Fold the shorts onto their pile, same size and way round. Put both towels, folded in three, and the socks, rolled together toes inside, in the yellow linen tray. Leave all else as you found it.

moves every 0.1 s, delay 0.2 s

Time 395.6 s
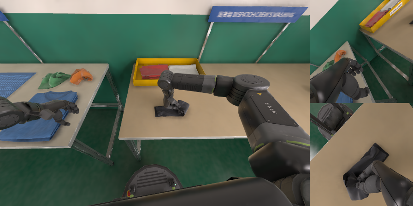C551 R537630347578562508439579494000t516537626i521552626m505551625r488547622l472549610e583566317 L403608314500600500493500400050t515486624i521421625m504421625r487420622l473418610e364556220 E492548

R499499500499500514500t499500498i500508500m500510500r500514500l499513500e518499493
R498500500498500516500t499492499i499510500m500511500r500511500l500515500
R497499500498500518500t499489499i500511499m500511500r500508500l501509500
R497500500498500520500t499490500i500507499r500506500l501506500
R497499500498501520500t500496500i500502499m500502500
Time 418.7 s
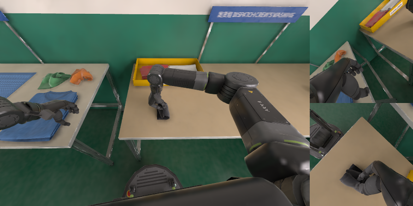C551 R512625342564577502423564498002t516534626i521552626m507551626r487547621l472548609e572565320 L403609314500600500493500400050t515486624i521421625m504421625r487420622l473418610e364556221 E492548

R491505499500499491500
R494503498500499494500
R498502498500499497500
hold
R501499500
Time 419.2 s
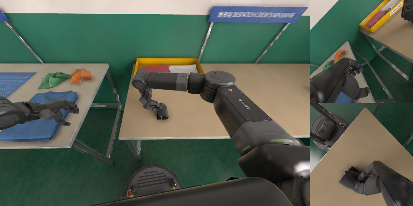C551 R507627342578562504438578497002t516534626i521552626m507551626r487547621l472548609e557566322 L403609314500600500493500400050t515486624i521421625m504421625r487420622l473418610e364556221 E492548

hold
hold
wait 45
R504497499500500503500e507496501
R508495499500501507500e516495501
R512493500500501512500
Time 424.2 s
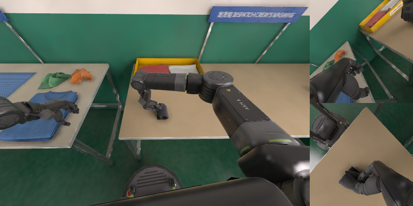C551 R507628342579562504439579497002t516534626i521552626m507551626r487547621l472548609e556566322 L403609314500600500493500400050t515486624i521421625m504421625r487420622l473418610e364556221 E492548

R515491500499501515500
R517491500499501516500
R517492500499502517500
R516494500499502517500
R516495500499501517500
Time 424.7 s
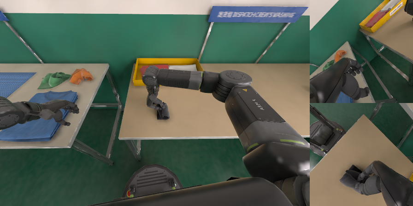C551 R512625342565576503424565497002t516534626i521552626m507551626r487547621l472548609e572565320 L403608314500600500493500400050t515486624i521421625m504421625r487420622l473418610e364556221 E492548

R517497500500501516500
R517499500500501516500
R517500500500501517500
R517501500499501517500
R518503501499502517500
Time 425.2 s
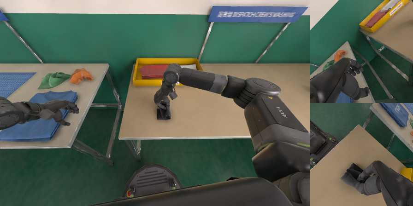C551 R519624342540592501408540499002t516535625i521552626m507551626r487547621l472548609e592568313 L403608314500600500493500400050t515486624i521421625m504421625r487420622l473418610e364556220 E492548

R517503501500502517500
R515504501500501517500
R514505500500501517500
R513506500500501517500
R512506500500502517500e518508479
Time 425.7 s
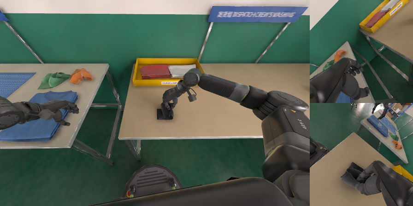C551 R525626343511599500401511501002t516535625i521552626m507552626r487547621l472548609e607573302 L403608314500600500493500400050t515486624i521421625m504421625r487420622l473418610e364556220 E492548

R510507501500502517500e515507481
R509508501500502516500
R508509500501501515500
R507509500501501513500
R505507500500501510500
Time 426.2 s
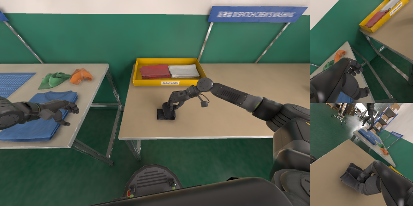C551 R529629343482598500402482503002t516535625i521553626m507552627r487547621l472548609e616577291 L403608314500600500493500400050t515486624i521421625m504421625r487420622l473418610e363556221 E492548

R503504500500501507500
R501502500500501504500
hold
hold
hold
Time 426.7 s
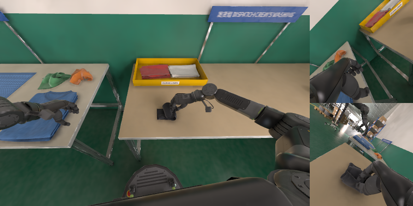C551 R531632343466594502406466505002t516536625i521553626m507552627r487547621l472548609e618582286 L403608314500600500493500400050t515486624i521421625m504421625r487420622l473418610e363556221 E492548

hold
hold
R500500499
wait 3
L506499507502500500500
L512499515504500501500
L521499523506501501500
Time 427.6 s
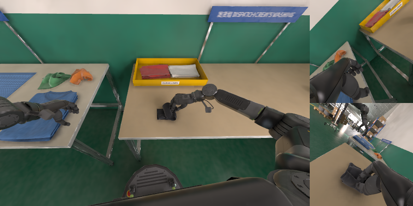C551 R531632343466594502406466505002t516536625i521553626m507552627r487547621l472548609e618582286 L403608314500600500493500400050t515486624i521421625m504421625r487420622l473418610e363556221 E492548

L527499529508501501500
L531500530509501501500
L532500529510501501500
L533500526510501501500
L533499523510501501500
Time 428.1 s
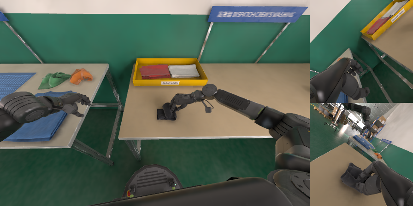C551 R531632343466594502406466505002t516536625i521553626m507552627r487547621l472548609e618582286 L415608328499599513491513401050t515486624i521421625m504421625r487420622l473418610e366571233 E492548

L534499519509501502500
L535500516510501502500
L535500512511501501500
L536502509512500501500
L537505508513500501500
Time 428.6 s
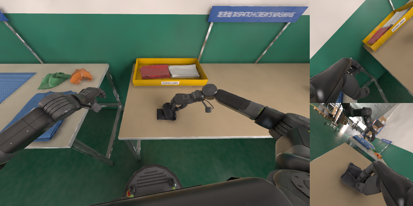C551 R531632343466594502406466505002t516536625i521553626m507552627r487547621l472548609e618582286 L432608339497596529489529405050t515486624i521421625m504421625r487420622l473418610e374587247 E492548

L539507507513501501500e524529512
L540510506514501501500e527530509
L540510505514501501500e530531506
L540512503514501501500e532533502
L540512502514501501500e533531500
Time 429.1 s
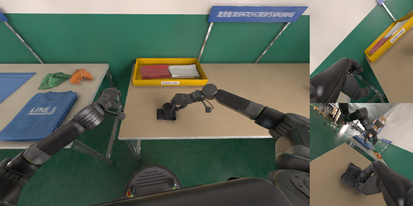C551 R531632343466594502406466505002t516536625i521553626m507552627r487547621l472548609e618582286 L451612344496586550488549414050t515486624i521421625m504421625r487420622l473418610e386601254 E492548

L540513500514500501500e534529498
L538511499513500501500
L538511496511500501500
L538512494510499500500
L538512492510499500500e534520493
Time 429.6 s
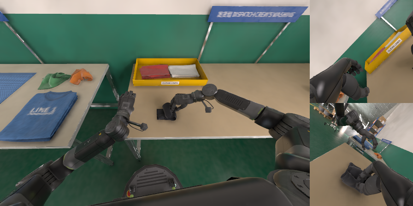C551 R531633343466594502406466505002t516536625i521553626m507552627r487547621l472548609e617582286 L471617345494572569486568428050t515486624i521421625m504421625r487420622l473418610e402617255 E492548

L537513490511500500500e531517493
L534511489510500500500e527514493
L529510489508500500500e524511493
L522507492506500500500e519507495
L514506494504500500500e513505497
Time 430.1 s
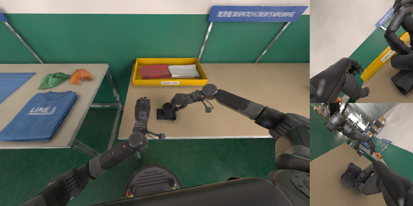C551 R530632343466594501406466505002t516536625i521553626m507552627r487547621l472548609e617582286 L490623341494560580486579440050t515486624i521421625m504421625r487420622l473418610e419627251 E492548

L507503496e507503499
L502501498501500500500e502501500
hold
L499499500
hold
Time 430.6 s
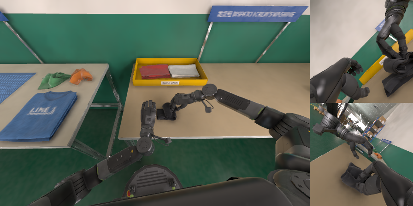C551 R530632343466594502406466505002t516536625i521553626m507552627r487547621l472548609e617582286 L496625339493555583486582444050t515486624i521421625m504421625r487420622l473418610e425629250 E492548

hold
hold
L497499500
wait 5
R499498500t503536483
R499496500500499500500t502527488i499487494m497493495r499505501l498506501
R499495499t500502497i500507499m498509499r499514502l497519502
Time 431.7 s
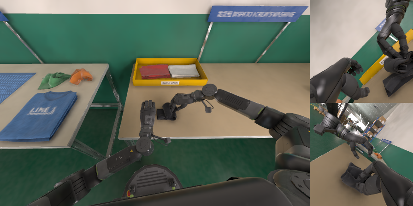C551 R530632343466594502406466505002t516536625i521553626m507552627r487547621l472548609e617582286 L495625339493555583486582444050t515486624i521421625m504421625r487420622l473418610e424629250 E492548

R499494499t499483500i500520500m498527501r498530502l499527501
R499492500t499476500i500521500m499523500r499527500l502526499
R499491500501499500500t499475500i500519499m499515498r501518499
R500492500t500489500i500511499m499507498r502507498l502508499
R501492500500499500500
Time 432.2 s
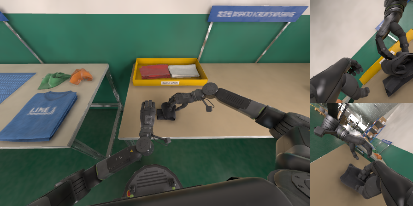C551 R530630343466594501406466504032t515524625i521569626m505574627r485573623l471574611e617581286 L495625339493555583486582444050t515486624i521421625m504421625r487420622l473418610e424629250 E492548

R500493500t500501500i500502500m500502500
R500495500
R499499499
R499502499
R499505499500499500500
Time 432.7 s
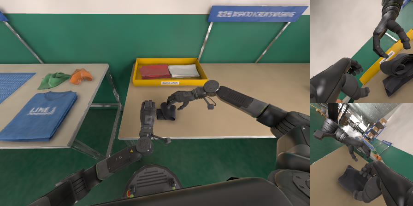C551 R531627343466594501406466503051t515513624i521580625m504580625r487580621l472582610e618580286 L495625339493555583486582444050t515486624i521421625m504421625r487420622l473418610e424629250 E492548

R499506499
R498506499
R498506499
R499505499
R500505500
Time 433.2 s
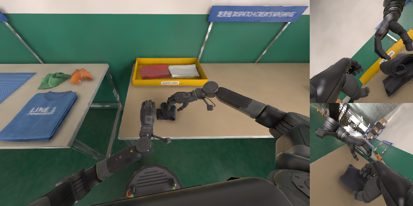C551 R531630343466594501406466502051t515514624i521580625m504580625r487580621l472582610e617581286 L495625339493555583486582444050t515486624i521421625m504421625r487420622l473418610e424629250 E492548

R500505500
R499505500
R499504500
R499504499
R499503499
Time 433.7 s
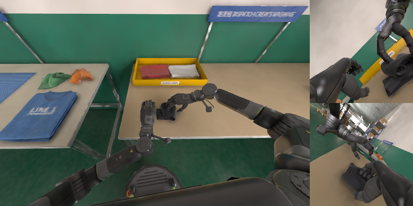C551 R531633343466594501406466502051t515514624i521580625m504580625r487580621l472582610e617583286 L495625339493555583486582444050t515486624i521421625m504421625r487420622l473418610e424629250 E492548

R499502499
hold
hold
hold
R498499500500501500500t500505500i500495500m500495500r500495500l500496500
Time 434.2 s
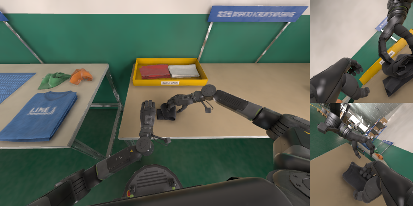C551 R531634343466594501406466502051t515514624i521580625m504580625r487580621l472582610e616583286 L495625339493555583486582444050t515486624i521421625m504421625r487420622l473418610e424629250 E492548

hold
R497500500t500505500i500495500r500495500
R496500499t500504500i500495500m500495500r500495500l500496500
R496499499t500504500i500495500r500495500
R496498500i500495500m500495500r500495500l500496500
R496499500t500504500i500495500m500495500r500495500l500496500
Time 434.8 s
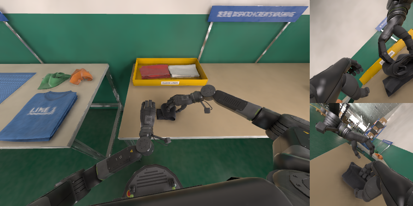C551 R529634343466594501406465503039t515519624i521574625m504573625r487573621l472577610e616584286 L495625339493555583486582444050t515486624i521421625m504421625r487420622l473418610e424629250 E492548

R496499500t500504500i500495500m500495500r500495500l500496500
R497499500t500504500i500495500m500495500r500495500l500496500
R497499500t500504500i500495500m500495500r500495500l500495500
R496499500t500504500i500495500m500495500r500495500l500495500
R496499500t500505500i500494500m500495500r500495500l500495500
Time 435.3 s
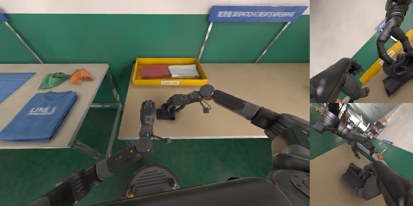C551 R528634343466594501406466503027t515524624i521567625m504567625r487565621l472571610e615584287 L495625339493555583486582444050t515486624i521421625m504421625r487420622l473418610e424629250 E492548

R496499500t500505500i500494500m500495500r500495500l500494500
R496499499t500505500i500494500m500495500r500495500l500494500e500496503
R496499499t500506500i500493500m500494500r500495500l500494500e500496503
R497499500t500506500i500493500m500494500r500495500l500494500e499498502
R496499500t500507499i500492499m500494499r500495500l500494500e498501501
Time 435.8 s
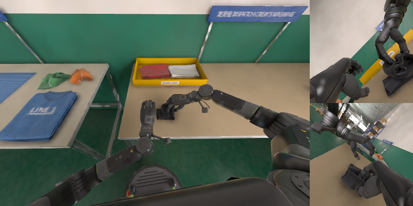C551 R527634343466594501406465503017t515528625i521561626m504561626r487558622l472563610e615584288 L495625339493555583486582444050t515486624i521421625m504421625r487420622l473418610e424629250 E492548

R496500500t500509499i500491498m500493499r500495500l501494500
R497500499t501504499i500490498m500493499r500495500l501494500
Ri500496499m500493499r500495500l500494500
Rm500493499
Rt501513497i499493498m501497498
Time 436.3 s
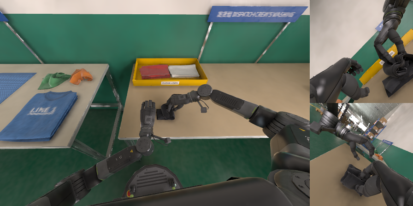C551 R525634343466594501406466503009t514529626i522554627m504554626r487550622l472553610e614583289 L495625340493555583486582444050t515486624i521421625m504421625r487420622l473418610e424629250 E492548

Rt502526492i498486495m501494496
Rt504536485i498480491m501491494
Rt505538483i498479490m501489494
hold
hold
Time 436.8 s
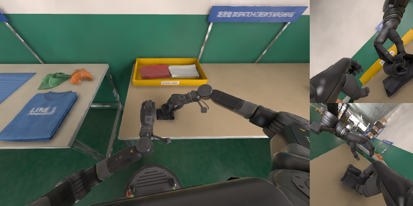C551 R525633343466594501406466503006t514532625i520553626m503553626r487549622l472549610e615583289 L495625340493555583486582444050t515486624i521421625m504421625r487420622l473418610e424629250 E492548

R498498500500500496500t505537484 L496499499500501500500
R498495500500500493500 L492499499499502500500
R497490499499499489500 L487500499499503500500
R496488499499499486500i499478490 L485500499499504500500
R495487499500499484500 L484500499499505500500
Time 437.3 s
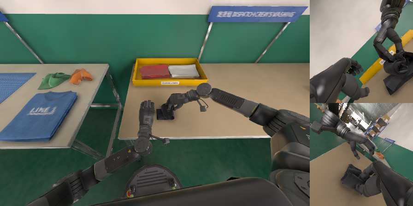C551 R525632343471596501404471503005t514532625i520553626m505553626r487549623l472549610e614582290 L493625339495556583485581444050t515486624i521421625m504421625r487420622l473418610e422628249 E492548

R495488499500499484500t505537483 L485499499499505500500
R496489500500499484500m500488494 L486500499499505500500
R495490500500499485500 L488500498499505500500
R494492499500499484500 L488499498499504500500
R493492499500500484500 L488499499499504500500
